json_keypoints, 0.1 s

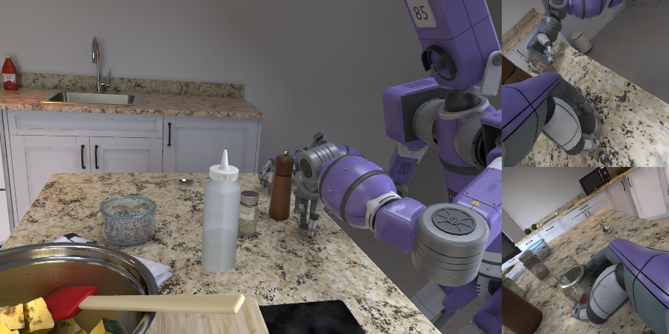R 444 -250 956, 32 84 -43, 94 -35 1, 41, tips 14 19 124, 24 74 125, 6 75 126, -10 43 56. L 408 -3 933, 0 -1 -100, 13 99 -1, 34, tips 16 -22 125, 26 -69 126, 6 -72 125, -10 -43 55. Camera 697 848 1353, -15 -94 -30, -99 13 8
{"right": {"points": [406.4, -351.7, 1008.0, 415.8, -239.9, 955.8, 472.6, -260.9, 956.2], "thumb": [14.3, 18.8, 124.2], "index": [24.5, 73.6, 125.4], "middle": [6.5, 75.1, 125.5], "ring": [-9.9, 42.7, 55.7]}, "left": {"points": [407.9, -2.7, 1052.9, 412.1, 23.2, 932.8, 404.9, -30.1, 933.1], "thumb": [16.3, -21.8, 124.5], "index": [25.6, -69.2, 125.5], "middle": [6.2, -72.0, 125.0], "ring": [-10.0, -43.4, 55.4]}}

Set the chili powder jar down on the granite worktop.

{"right": {"points": [406.4, -351.8, 1007.8, 414.5, -239.4, 955.7, 474.0, -261.5, 956.0], "thumb": [14.3, 17.0, 124.3], "index": [25.5, 75.6, 125.5], "middle": [6.6, 77.4, 125.6], "ring": [-9.9, 41.9, 56.2]}, "left": {"points": [408.0, -2.7, 1052.4, 412.4, 24.7, 932.3, 404.7, -31.5, 932.6], "thumb": [16.4, -20.0, 124.5], "index": [25.8, -71.5, 125.5], "middle": [6.3, -74.2, 125.0], "ring": [-10.0, -42.9, 55.8]}}
